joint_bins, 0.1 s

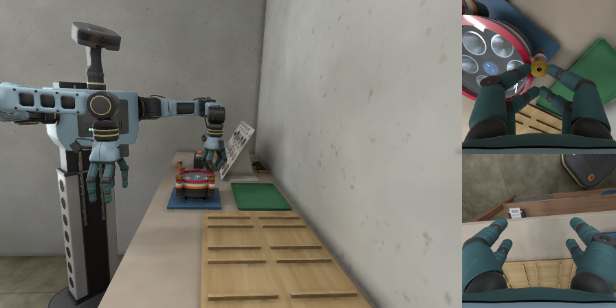R joints 103 41 -100 95 -81 87 102, 501 -163 162, 2 0 -100, -66 75 -1, 87, tips 19 -52 131, 19 52 131, -19 52 131, -19 -52 131. L joints 97 69 -98 112 -88 88 124, 440 297 123, 0 0 -100, 15 99 0, 19, tips 18 18 130, 19 -17 131, -19 -6 127, -19 6 127. Torso joints 704. Base. Camera 1146 -446 422, -62 75 -23, 76 65 5

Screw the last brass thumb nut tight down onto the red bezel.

128 128 128 128 128 128 128 200 128 128 128 128 128 128 128 128 128 128 128 128 127 128 129 130 128 128 93 9 128 128 128 128 128 128 128 128 128 128 128 128 128 128 128 128
